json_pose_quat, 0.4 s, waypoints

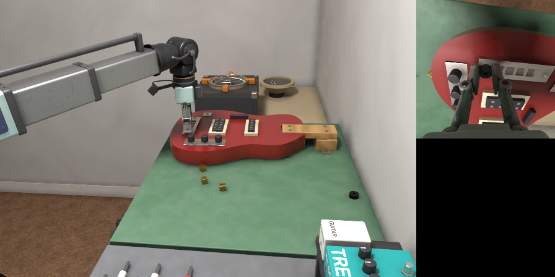R 662 -469 79, 0 0 -100, 99 16 0, 19. Base. Camera -322 -708 526, 88 16 -44, 16 -99 -5
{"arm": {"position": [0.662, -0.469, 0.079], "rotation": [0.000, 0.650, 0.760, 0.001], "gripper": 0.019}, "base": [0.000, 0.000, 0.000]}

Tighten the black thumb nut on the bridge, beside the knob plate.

{"arm": {"position": [0.661, -0.469, 0.078], "rotation": [0.000, 0.935, 0.353, 0.001], "gripper": 0.000}}
